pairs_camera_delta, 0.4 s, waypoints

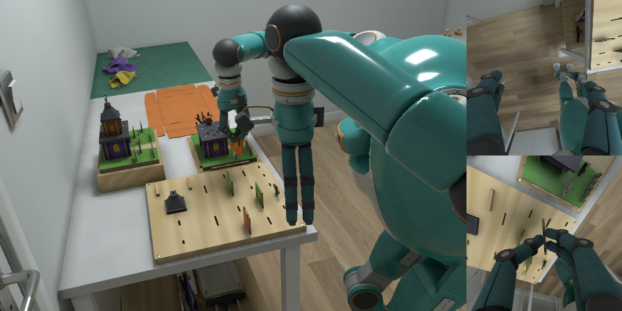R 6 -53 1160, 9 87 48, 74 -38 55, 0, tips 0 -8 145, 12 8 146, -12 9 146. L 94 47 650, 7 87 48, 1 -48 88, 126, tips 0 75 145, 12 -74 147, -12 -74 147. Base. Camera 631, -7 -88 -48

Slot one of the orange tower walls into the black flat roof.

R: position x=-35 y=-47 z=+52 rotation rx=-1.3 ry=-23.1 rz=-13.1 grip=+1 thumb thumb_x=+0 thumb_y=+9 thumb_z=-4 index index_x=+0 index_y=-7 index_z=-3 middle middle_x=+0 middle_y=-7 middle_z=-3 | L: position x=+0 y=+0 z=+0 | base forward=+0 left=+0 turn_left=+0.0
